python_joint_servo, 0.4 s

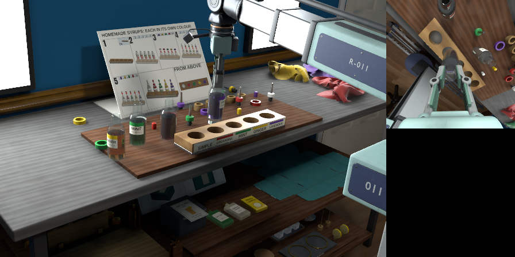R joints 94 97 93 103 0 -97 -56, 9 -650 196, 1 0 -100, -62 -79 0, 24. Torso joints 655. Base. Camera 900 277 588, -60 -69 -39, -77 64 5
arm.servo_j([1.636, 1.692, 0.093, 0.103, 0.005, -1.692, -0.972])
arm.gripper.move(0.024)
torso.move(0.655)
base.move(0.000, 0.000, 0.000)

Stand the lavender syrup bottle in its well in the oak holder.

arm.servo_j([1.843, 1.687, 0.101, 0.110, 0.004, -1.685, -0.776])
arm.gripper.move(0.000)
